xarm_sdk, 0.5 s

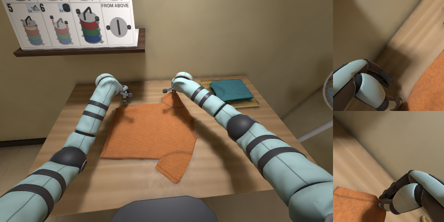R 712 -107 829, 17 0 -99, 99 0 17, 0, tips 14 33 105, 18 41 105, 4 40 106. L 656 159 833, 0 0 -100, -99 11 1, 30, tips 13 -18 105, 18 -61 106, 3 -61 106. Base. Head -5 42. Camera 159 -8 1332, 62 -7 -78, -9 -100 1
right.set_servo_cartesian([711.8, -107.0, 829.2, 170.2, -0.2, 90.0])
right.set_gripper_position(0)
right.move_thumb(13.6, 32.6, 104.8)
right.move_index(18.3, 40.8, 105.0)
right.move_middle(3.8, 39.6, 106.2)
left.set_servo_cartesian([656.5, 159.2, 832.6, 179.7, 0.1, -96.0])
left.set_gripper_position(315)
left.move_thumb(12.6, -18.3, 104.8)
left.move_index(17.9, -60.7, 105.7)
left.move_middle(3.3, -60.7, 105.6)
base.move(0.0, 0.0, 0.0)
head.move(-5.1, 42.0)

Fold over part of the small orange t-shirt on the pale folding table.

right.set_servo_cartesian([711.7, -106.9, 829.3, 170.2, -0.1, 90.0])
right.move_thumb(13.8, 45.1, 100.3)
right.move_index(17.3, 34.6, 102.5)
right.move_middle(4.1, 34.2, 103.5)
left.set_servo_cartesian([655.1, 138.8, 808.5, 179.8, 0.0, -96.1])
left.set_gripper_position(317)
left.move_thumb(12.7, -18.0, 104.7)
left.move_index(17.8, -60.9, 105.7)
left.move_middle(3.3, -60.9, 105.6)
base.move(0.2, 0.0, 0.0)
